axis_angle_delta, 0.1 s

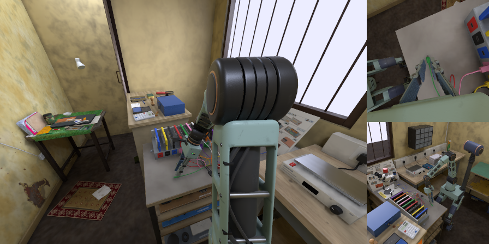R 423 -4 878, 3 40 -92, 100 -10 -1, 17. Base. Camera 6 106 1391, 83 -27 -48, -31 -95 0

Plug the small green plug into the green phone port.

position: -0.1 0.1 -1.6; rotation: -0.95 0.06 -0.32 8.4
base: 0.0 0.0 0.0
